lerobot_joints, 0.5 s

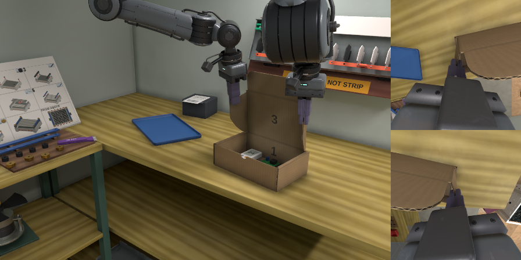R joints -10 16 -35 103 -21 -76 22, 308 -83 192, 15 5 -99, 58 -81 4, 2. L joints -24 23 -32 113 5 -74 25, 251 158 194, 16 1 -99, -15 -99 -4, 2. Torso joints 746. Base. Camera -419 -751 512, 47 81 -35, 87 -50 0
{"right_j1.pos": -9.9, "right_j2.pos": 16.2, "right_j3.pos": -34.6, "right_j4.pos": 103.3, "right_j5.pos": -20.5, "right_j6.pos": -76.4, "right_j7.pos": 22.0, "right_grip.pos": 2, "left_j1.pos": -24.0, "left_j2.pos": 22.9, "left_j3.pos": -32.3, "left_j4.pos": 113.3, "left_j5.pos": 5.5, "left_j6.pos": -74.4, "left_j7.pos": 24.7, "left_grip.pos": 2, "t1.pos": 745.7, "forward.pos": 0.0, "left.pos": 0.0, "turn_left.pos": 0.0}

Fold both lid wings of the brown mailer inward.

{"right_j1.pos": -8.2, "right_j2.pos": 21.9, "right_j3.pos": -47.5, "right_j4.pos": 104.8, "right_j5.pos": -0.8, "right_j6.pos": -72.1, "right_j7.pos": 35.8, "right_grip.pos": 0, "left_j1.pos": -17.0, "left_j2.pos": 28.8, "left_j3.pos": -50.3, "left_j4.pos": 111.8, "left_j5.pos": 27.4, "left_j6.pos": -71.5, "left_j7.pos": 40.1, "left_grip.pos": 0, "t1.pos": 745.4, "forward.pos": 0.0, "left.pos": 0.0, "turn_left.pos": 0.0}
